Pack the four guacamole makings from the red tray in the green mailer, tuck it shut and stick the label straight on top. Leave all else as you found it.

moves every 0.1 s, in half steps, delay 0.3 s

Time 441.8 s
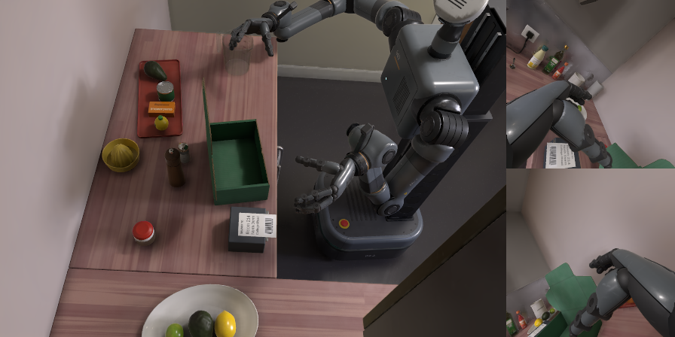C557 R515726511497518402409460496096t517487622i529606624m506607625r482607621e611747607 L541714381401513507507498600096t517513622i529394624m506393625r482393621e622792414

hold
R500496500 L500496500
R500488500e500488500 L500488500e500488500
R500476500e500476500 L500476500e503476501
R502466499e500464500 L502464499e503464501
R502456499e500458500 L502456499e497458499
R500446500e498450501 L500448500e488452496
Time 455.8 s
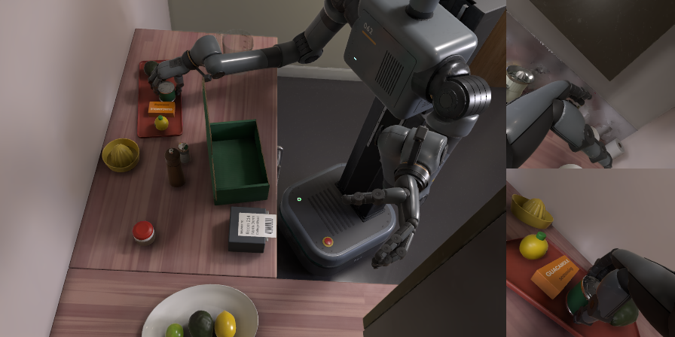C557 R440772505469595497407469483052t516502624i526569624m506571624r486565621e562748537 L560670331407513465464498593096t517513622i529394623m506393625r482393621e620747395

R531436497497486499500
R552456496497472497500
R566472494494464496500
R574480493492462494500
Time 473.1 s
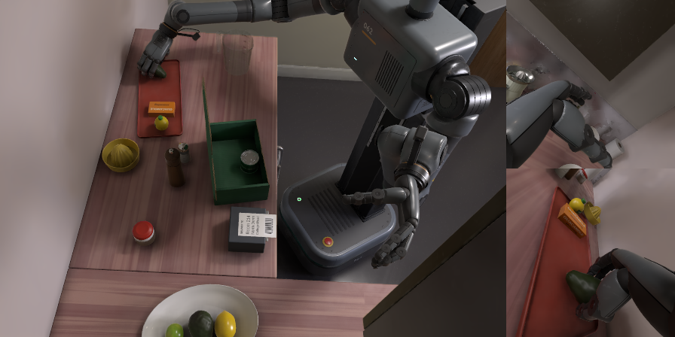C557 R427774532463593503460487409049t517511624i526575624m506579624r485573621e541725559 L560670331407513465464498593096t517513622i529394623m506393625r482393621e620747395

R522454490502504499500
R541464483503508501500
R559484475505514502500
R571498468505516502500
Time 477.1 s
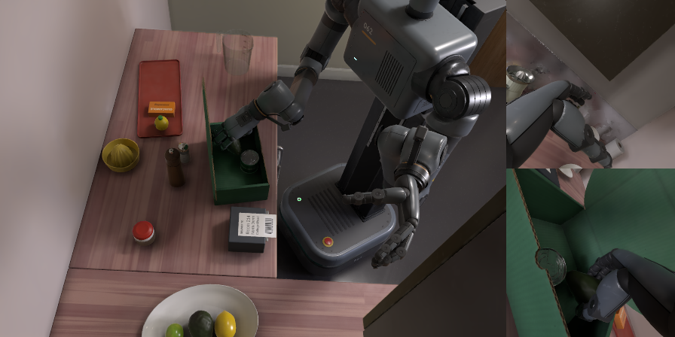C557 R497767449468593521421487440049t517511624i526574625m506578625r485572621e570752530 L560670331407513465464498593096t517513622i529394623m506393625r482393621e620747395

hold
R500498500
hold
hold
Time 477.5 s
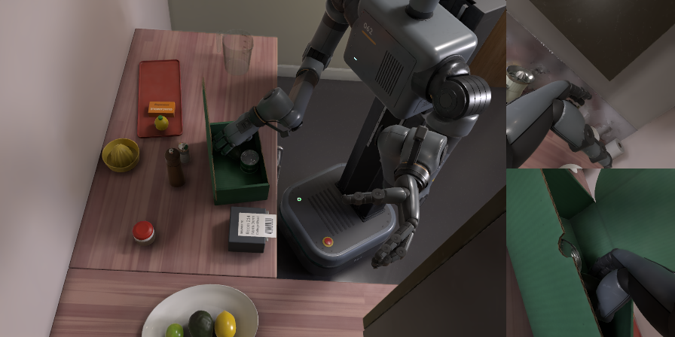C557 R498774449468593521421487440049t517511624i526574625m506578625r485572621e572752532 L560670331407513465464498593096t517513622i529394623m506393625r482393621e620747395

hold
R500500500
R500504500
R500508500
R502508499
R500498500
hold
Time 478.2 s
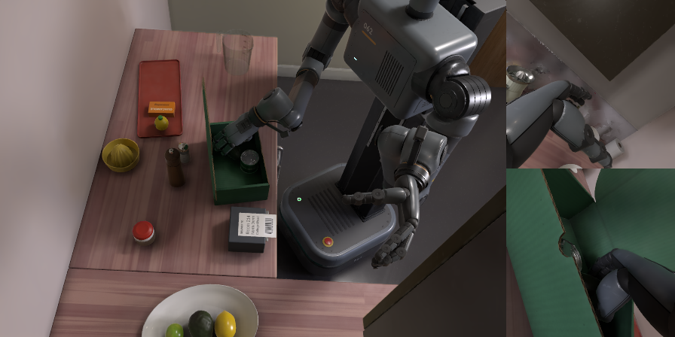C557 R498774449468593521421487440049t517511624i526574625m506578625r485572621e572752532 L560670331407513465464498593096t517513622i529394623m506393625r482393621e620747395

hold
hold
hold
hold
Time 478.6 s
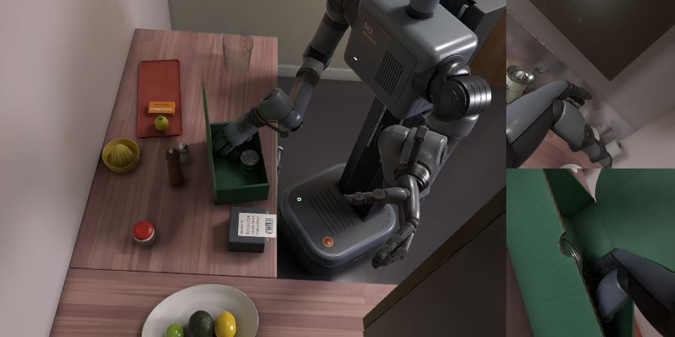C557 R497774449468593521421487440049t517511624i526574625m506578625r485572621e572752532 L560670331407513465464498593096t517513622i529394623m506393625r482393621e620747395

R500502500t500506500i500497500m500499500r500499500
R502506499t499500500i500499500m500499500r500499500
R503504501t500499500i500501500m500501500r500501500
R501502502t500499500i500502500m500502500r500502500
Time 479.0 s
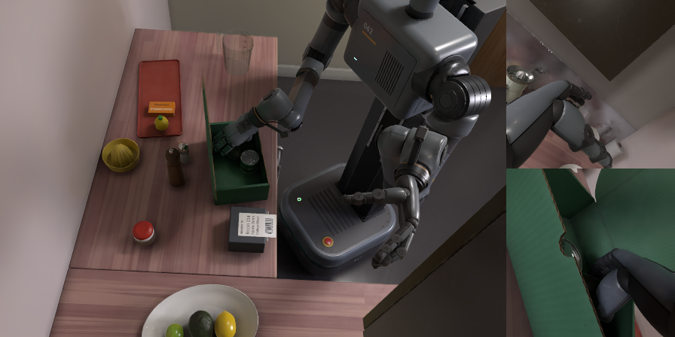C557 R497774449468593521421487440049t517511624i526574625m506578625r485572621e572752532 L560670331407513465464498593096t517513622i529394623m506393625r482393621e620747395

Rt501498500i500502500m500503500r500503500
R500494500t500497500i500503500m500503500r500503500
R500470500t500493500i501512500m500508500r499513500
R500444500t500493500i501513500m500509500r499515500
R502426499499498498500t500496500m500507500r499512500
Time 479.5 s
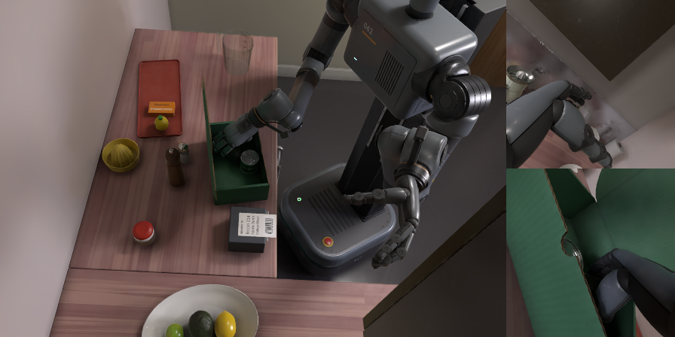C557 R498774449468593521421487440053t517508624i526576625m506581625r485574621e572752532 L560670331407513465464498593096t517513622i529394623m506393625r482393621e620747395

R502416499t500499500
R501414504t500501500
R505422513503502501500i500501500r500501500
R517448536506508506500
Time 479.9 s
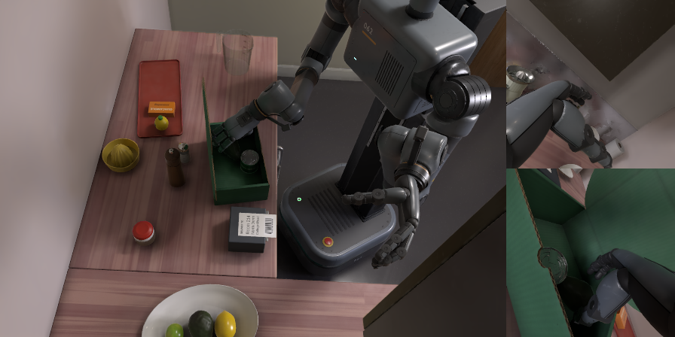C557 R498764449469593520421487440071t517502624i527589625m506590625r484589621e570752529 L560670331407513465464498593096t517513622i529394623m506393625r482393621e620747395

R527476563512516509500
R526500584518518508500
R517514596522518507500e525492563
R499526598524512502500e520488567
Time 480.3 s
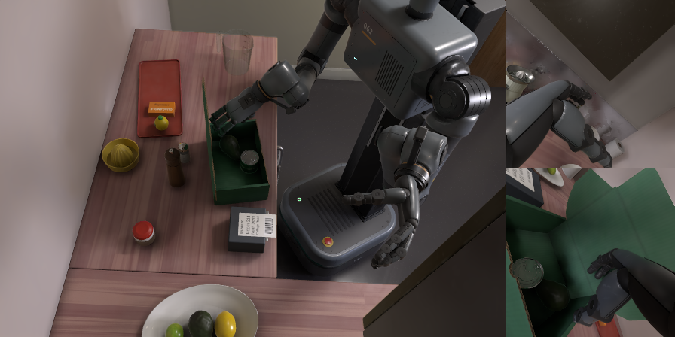C557 R500748453468592523420486441071t517502624i528591625m506591625r483591621e567752526 L560670331407513465464498593096t517513622i529394623m506393625r482393621e620747395

R481530596524506496500e514484563
R463532592522498490500
R449530582519490489500
R441526568514480486500
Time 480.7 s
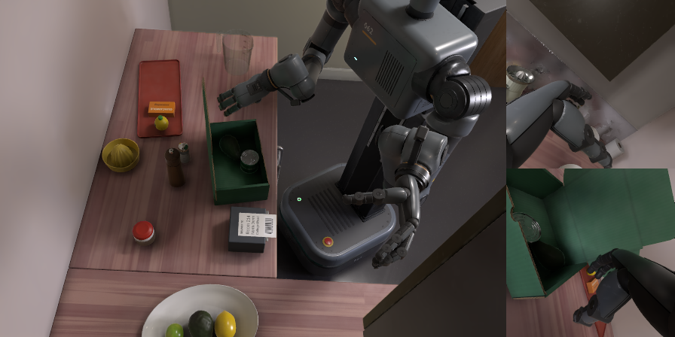C557 R503750473467586539414490449071t517502624i528591625m506591625r483591621e573750539 L561670331407513465464498593096t517513622i529394623m506393625r482393621e620747395

R439520556510472486500
R442512540506468487500
R448508527504466486500
R453504517502466489500
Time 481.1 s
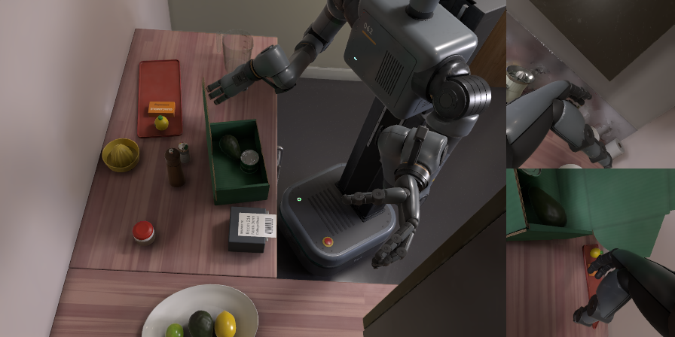C557 R492756491471582549418505443071t517502624i528591625m506591625r483591621e573746551 L560670331407513465464498593096t517513622i529394623m506393625r482393621e620747395

R455500512499466490500
R458498507499466490500
R460498501497464492500
R463498496497464492500
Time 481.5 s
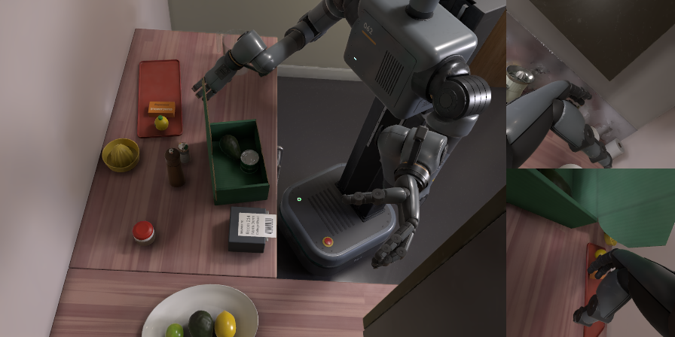C557 R480759498467583545436516425071t517502624i528591625m506591625r483591621e567741558 L560670331407513465464498593096t517513622i529394623m506393625r482393621e620747395

R464498494497464492500
R465496491497466492500
R466496489495466493500
R467496486495464493500
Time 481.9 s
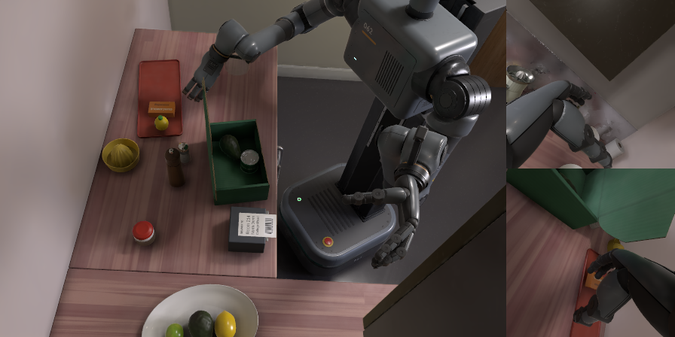C557 R471758498462586535460519410071t517502624i528591625m506591625r483591621e560736561 L560670331407513465464498593096t517513622i529394623m506393625r482393621e620747395

R468496482495464493500
R467496478496464495500
R468496475496464495500
R469498473496464495500
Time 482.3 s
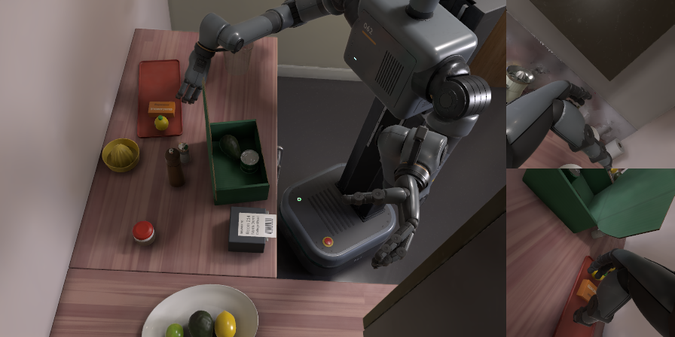C557 R464758495459588522487518403071t517502624i528591625m506591625r483591621e551731562 L560670331407513465464498593096t517513622i529394623m506393625r482393621e620747395

R470498470496464495500
R469500466498464494500
R469500462496466495500
R471502459497468497500
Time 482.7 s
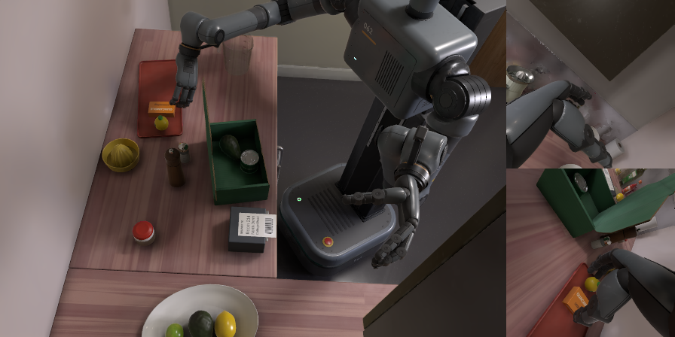C557 R456757489459591509514516402071t517502624i528591625m506591625r483591621e541726558 L560670331407513465464498593096t517513622i529394623m506393625r482393621e620747395

R473504459497470497500
R472504457497470497500
R475504460499472496500
R487502475499484498500
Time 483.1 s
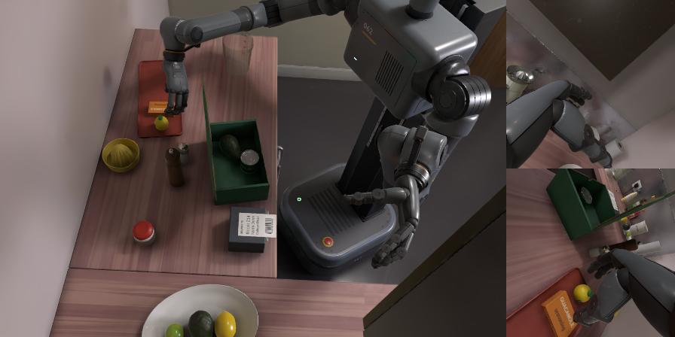C557 R450758480461592496540513409071t517502624i528591625m506591625r483591621e530723549 L560670331407513465464498593096t517513622i529394623m506393625r482393621e620747395

hold
hold
R501498502
R498502501500500500500t500503500i500498500m500497500r500497500
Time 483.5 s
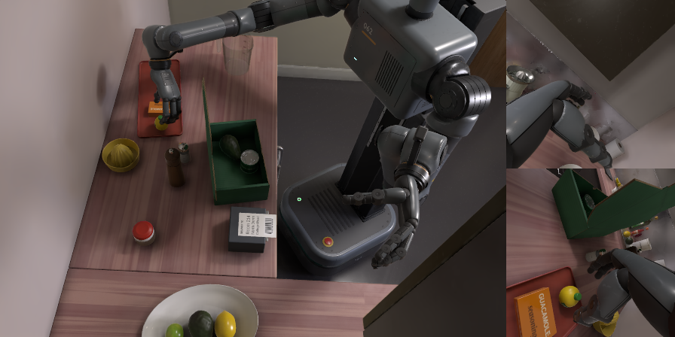C557 R445759472465593488557511418071t517502624i528591625m506591625r483591621e522719538 L560670331407513465464498593096t517513622i529394623m506393625r482393621e620747395

R497522503t500505500i500496500m500495500r500495500
R498542507501500502500m500495500r500495500
R496548508t500505500i500496500m500495500r500495500
R492544503t500504500i500496500m500495500r500495500
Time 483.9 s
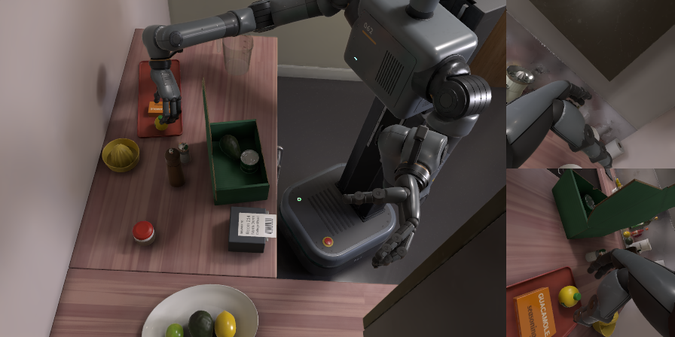C557 R445759472465593488557511418070t517503624i528590625m506590625r484590621e522719538 L561670331407513465464498593096t517513622i529394623m506393625r482393621e620747395

R491544499t500504500i500496500m500495500r500495500
R492542496t500504500i500496500m500495500r500495500
R495524498t500504500i500495500m500495500r500495500
Rt500504500i500495500m500495500r500495500
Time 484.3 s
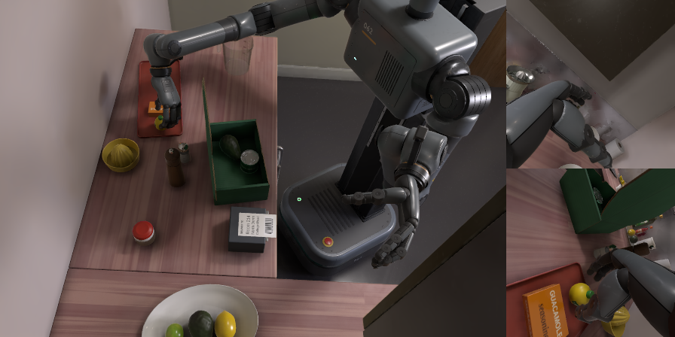C557 R444768473464593488557511418058t517509624i527585625m506583625r484584621e523721537 L560670331407513465464498593096t517513622i529394623m506393625r482393621e620747395

R503500501t499504500i500495500m500495500r500495500
Rt499504500i500495500m500495500r500495500
R500500500t500504500i499495500m500495500r500495500
Rt500504500i499494500m500494500r500495500
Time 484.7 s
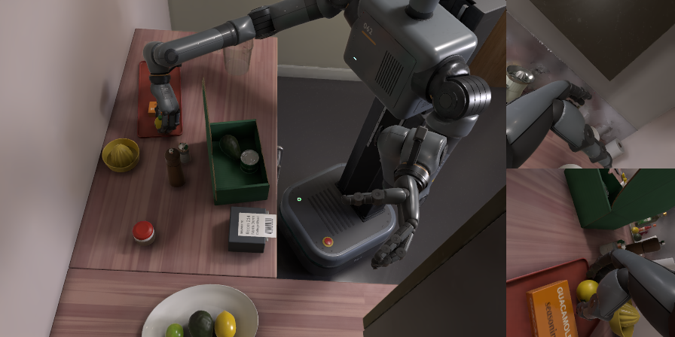C557 R443774473464593488557511418048t517514624i526579625m506577625r485577621e523722534 L560670331407513465464498593096t517513622i529394623m506393625r482393621e620747395

Rt500499500i499494500m500500499r500495500
Ri499494500r500495500
Ri499494500r500495500
Rt500502500i500499500
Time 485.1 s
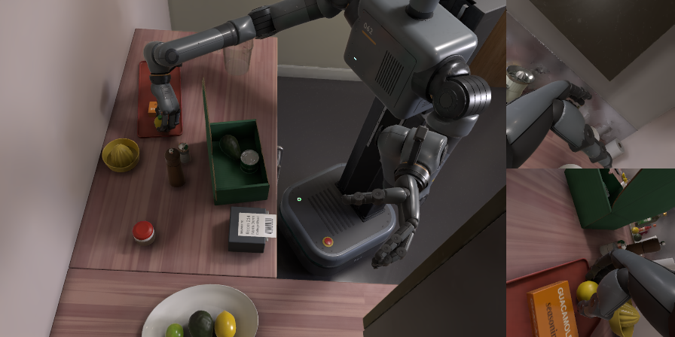C557 R443774473464593488557512418039t517516624i526573625m506572625r485571621e523722535 L560670331407513465464498593096t517513622i529394623m506393625r482393621e620747395

Rt501507499i500498499m500499500
Rt501508499
Ri500496499m500498500
hold
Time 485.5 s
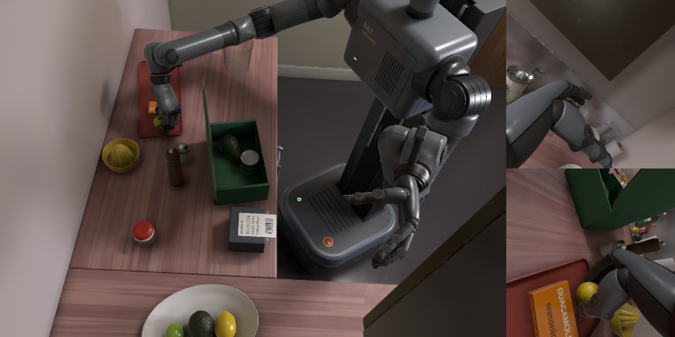C557 R443774473464593488557512418039t516515624i525567625m506573624r486565621e523722535 L560670331407513465464498593096t517513622i529394623m506393625r482393621e620747395

Rt500508500i500494499m500497500
R500498500t500508499
R500492500
R500474500t501508499
R503454503
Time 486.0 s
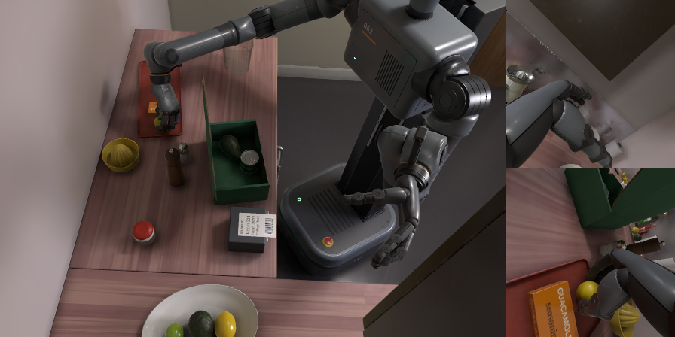C557 R443774473464593488557511418036t517517624i525568625m506572624r486564621e523722535 L560670331407513465464498593096t517513622i529394623m506393625r482393621e620747395

R517444517499498498500
R532448537499498496500t501508499m500497499
R549460555497500497500t501510499i500494499
R562472567497500497500t501511499i499493499
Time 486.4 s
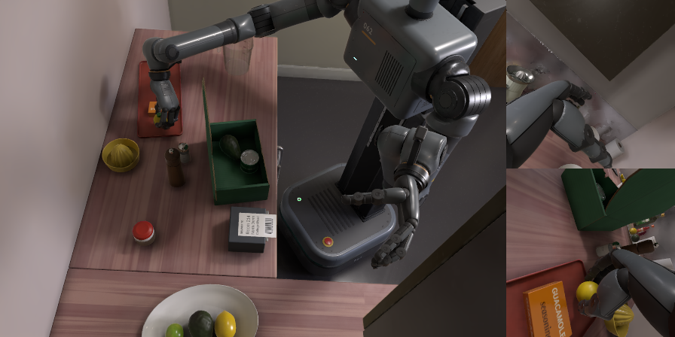C557 R443769473464593488557511418036t516518624i525568625m506572625r486564621e523721536 L560670331407513465464498593096t517513622i529394623m506393625r482393621e620747395

R572480570i499493498
R577484566499500496500m500496499
R583484553
R588482539500502500500
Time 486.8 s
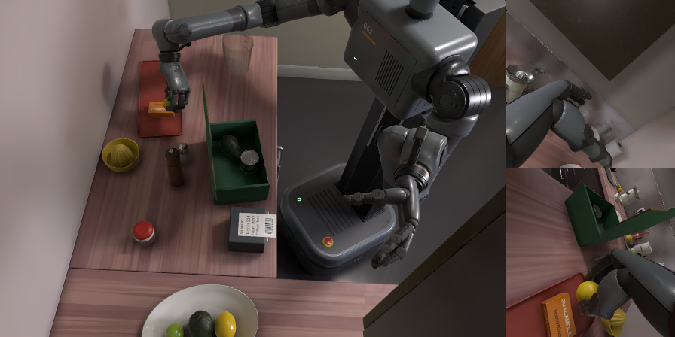C557 R453760484466593487557509418035t516518624i525568625m506572625r486564621e530722550 L560670331407513465464498593096t517513622i529394623m506393625r482393621e620747395

R591478512
R589474483500504500500
R577472454
R562474429501504497500
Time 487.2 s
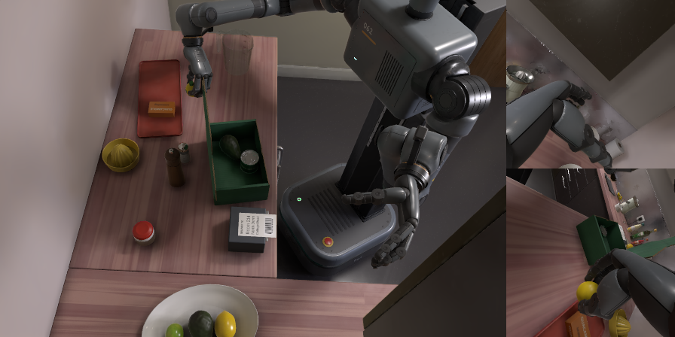C557 R471756496466593486557508418035t516518624i525568625m506572625r486564621e545722566 L560670331407513465464498593096t517513622i529394623m506393625r482393621e620747395

R546478414501504497500
R533480408501504497500
R523482405500504500500
R516486401500504500500
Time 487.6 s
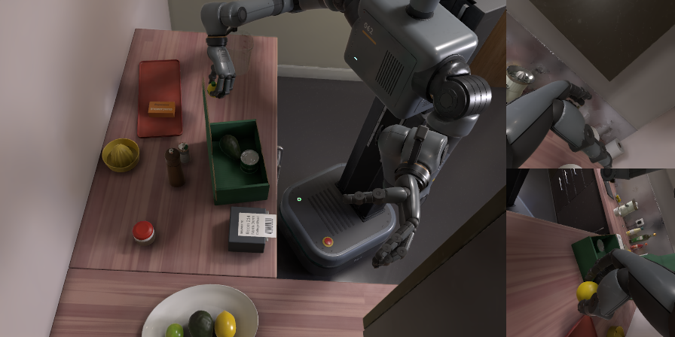C557 R488750488466593488554509416035t516518624i525568625m506572625r486564621e551723570 L561670331407513465464498593096t517513622i529394623m506393625r482393621e620747395

R511492399500504500500e449516435
R504498399e453518428
R497504403501502502500e457514426
R492508407501504502500
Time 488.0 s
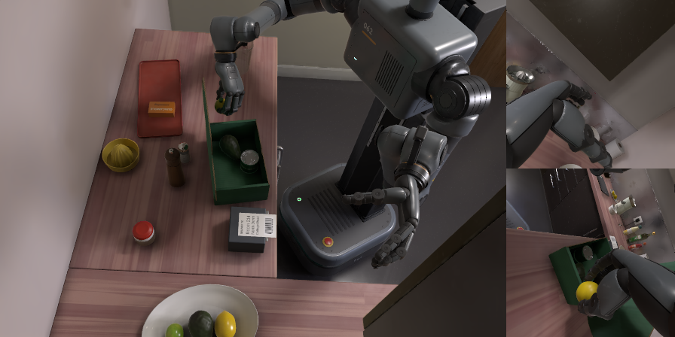C557 R493746467466593490551510415035t516518624i525568625m506572625r486564621e541725561 L560670331407513465464498593096t517513622i529394623m506393625r482393621e620747395

R492512412499504503500
R491512422499502504500
R493508456
R497504486
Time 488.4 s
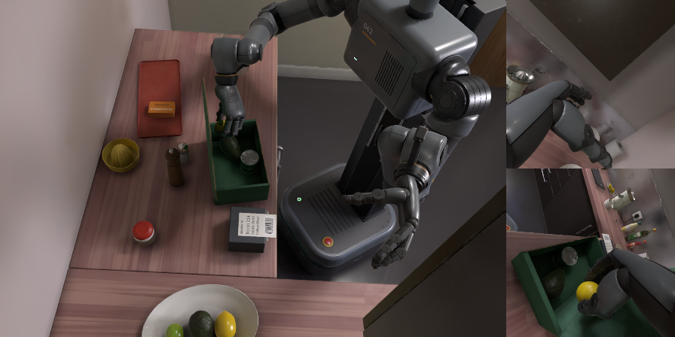C557 R493747445465593492549511414035t516518624i525568625m506572625r486564621e531727544 L560670331407513465464498593096t517513622i529394623m506393625r482393621e620747395

Rt502509499i500494499
Rt502508499i500495499m500497499
hold
Rt501508499
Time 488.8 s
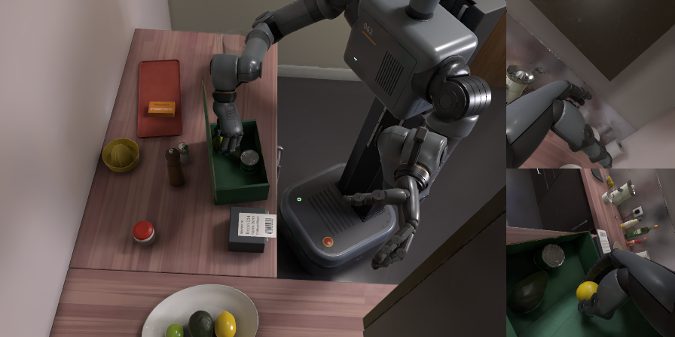C557 R492749434463593493548512413035t516518624i525568625m506572625r486564621e528728535 L560670330407513465464498593096t517513622i529394623m506393625r482393621e620747395

R500516500500502500500t500508499
R501544504
R502564506497502499500
R501570504
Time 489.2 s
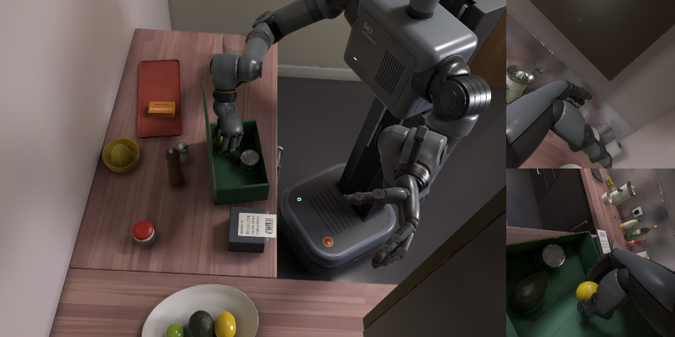C557 R492749435463593492548512413036t517518624i525568625m506572625r486564621e528728536 L560670331407513465464498593096t517513622i529394623m506393625r482393621e620747395

R501570502500502500500
R500562500
R500550500
R502538499
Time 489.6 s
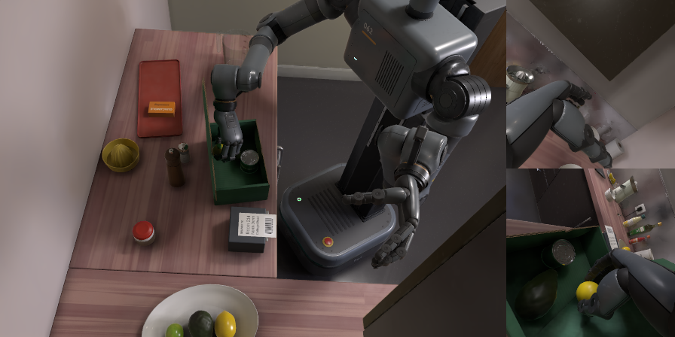C557 R492761435464593492547510412036t517518624i525568625m506572625r486564621e532731538 L560670331407513465464498593096t517513622i529394623m506393625r482393621e620747395

R502524499
R500510500
hold
hold
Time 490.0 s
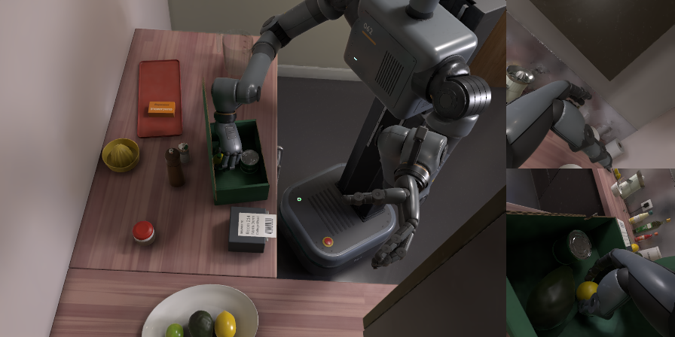C557 R492773435464593492546511412036t517518624i525568625m506572625r486564621e535734538 L560670331407513465464498593096t517513622i529394623m506393625r482393621e620747395

Rt500504499i500498499m500499499
R501498502500498500500t501500500i500499500m500499500
R501496502t500499500i500501500m500501500r500501500
R500496500t500499500i500502500m500502500r500502500
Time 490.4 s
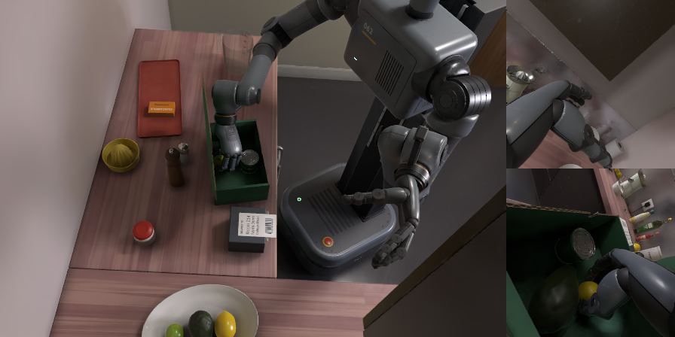C557 R492774435463593492546511412036t517517624i525568625m506572624r486564621e536734538 L560670331407513465464498593096t517513622i529394623m506393625r482393621e620747395

R500494500t500498500i500502500m500503500r500503500
R502486499t500497500i500503500m500503500r500504500
R500458500t500493500i501511500m500508500r499511500
R500430500t500490500i502516500m500512500r498517500e483488495
